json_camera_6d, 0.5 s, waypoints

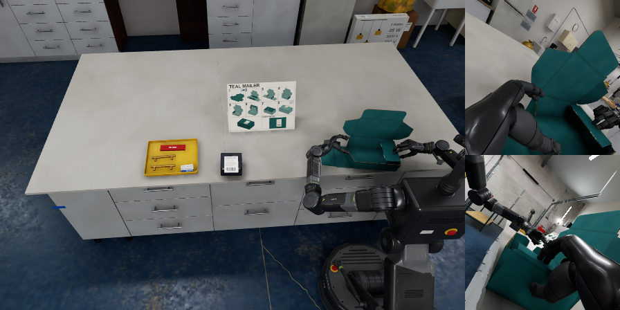R 937 -3 1832, -71 40 58, -69 -52 -50, 43, tips 15 18 125, 24 76 126, 6 76 125, -10 40 66, -21 39 60. L 652 -55 1838, 96 24 13, -13 82 -56, 86, tips 15 4 125, 24 -97 126, 6 -97 125, -10 -40 66, -21 -39 60. Base. Camera 1466, 0 -65 -76
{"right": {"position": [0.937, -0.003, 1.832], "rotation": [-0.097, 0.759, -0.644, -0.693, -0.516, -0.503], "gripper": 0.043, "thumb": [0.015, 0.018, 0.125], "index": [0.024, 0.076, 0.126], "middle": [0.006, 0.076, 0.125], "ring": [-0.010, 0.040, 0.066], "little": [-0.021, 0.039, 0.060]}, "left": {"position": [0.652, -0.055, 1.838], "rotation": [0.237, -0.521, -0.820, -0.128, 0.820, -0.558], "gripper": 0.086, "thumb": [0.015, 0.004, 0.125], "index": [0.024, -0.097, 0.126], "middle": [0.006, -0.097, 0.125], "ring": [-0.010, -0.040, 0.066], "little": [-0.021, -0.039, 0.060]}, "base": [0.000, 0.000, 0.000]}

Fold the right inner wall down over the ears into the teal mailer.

{"right": {"position": [0.939, 0.000, 1.838], "rotation": [-0.101, 0.752, -0.651, -0.697, -0.520, -0.493], "gripper": 0.027, "thumb": [0.015, 0.018, 0.125], "index": [0.024, 0.074, 0.126], "middle": [0.006, 0.065, 0.123], "ring": [-0.010, 0.040, 0.065], "little": [-0.021, 0.040, 0.060]}, "left": {"position": [0.683, -0.039, 1.852], "rotation": [0.233, -0.527, -0.817, -0.120, 0.818, -0.562], "gripper": 0.071, "thumb": [0.015, -0.005, 0.125], "index": [0.024, -0.088, 0.126], "middle": [0.006, -0.087, 0.125], "ring": [-0.010, -0.040, 0.066], "little": [-0.022, -0.039, 0.060]}, "base": [0.000, 0.000, 0.000]}
